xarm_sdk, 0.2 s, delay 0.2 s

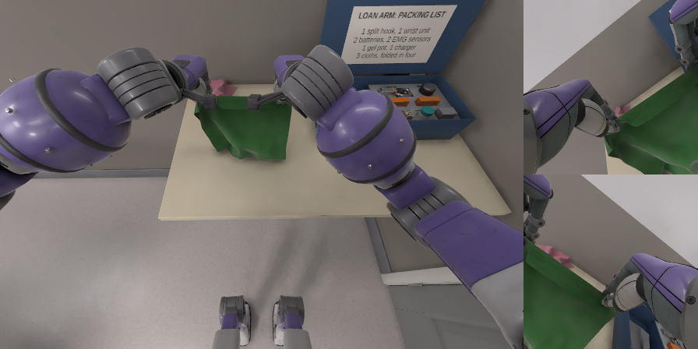R 549 -46 973, 34 2 -94, 94 6 35, 0, tips 18 41 125, 22 55 127, 4 48 125, -13 47 122. L 550 131 973, 35 -2 -94, -94 7 -35, 0, tips 17 -39 125, 21 -54 127, 4 -52 126, -12 -47 122. Base. Head 0 60. Camera 157 0 1285, 50 0 -87, 0 -100 0
right.set_servo_cartesian([548.6, -45.6, 973.2, 159.8, 0.1, 93.6])
right.set_gripper_position(0)
right.move_thumb(17.8, 40.9, 124.6)
right.move_index(22.2, 54.8, 126.7)
right.move_middle(3.8, 47.7, 124.6)
right.move_ring(-12.9, 47.1, 121.6)
left.set_servo_cartesian([549.7, 130.8, 973.3, -159.7, 0.2, -94.0])
left.set_gripper_position(0)
left.move_thumb(17.1, -39.3, 125.4)
left.move_index(20.7, -54.1, 126.7)
left.move_middle(4.2, -51.5, 125.9)
left.move_ring(-12.4, -47.2, 122.0)
base.move(0.0, 0.0, 0.0)
head.move(-0.1, 60.1)

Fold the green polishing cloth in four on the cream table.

right.set_servo_cartesian([575.7, -46.6, 954.0, 162.0, 0.0, 93.5])
right.move_thumb(17.2, 59.7, 117.2)
right.move_index(20.4, 40.3, 121.5)
right.move_middle(4.4, 43.5, 122.7)
right.move_ring(-12.8, 47.3, 121.6)
left.set_servo_cartesian([577.2, 130.9, 954.0, -161.8, 0.1, -94.0])
left.move_thumb(17.3, -60.9, 116.8)
left.move_index(20.3, -38.7, 121.0)
left.move_middle(4.6, -45.3, 122.9)
left.move_ring(-12.3, -47.0, 121.9)
